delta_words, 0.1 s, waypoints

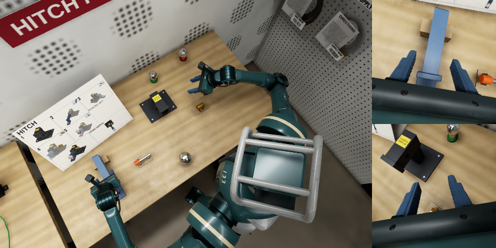R 40 999 519, -67 73 13, 20 1 98, 49. L -348 1082 109, -33 81 49, 83 0 56, 62. Base. Camera 1179, 1 95 31, 100 -1 0

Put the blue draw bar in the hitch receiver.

R left 3 down 37 away 16 cw 4 tipright 4 L up 1 tipaway 0 B501501500
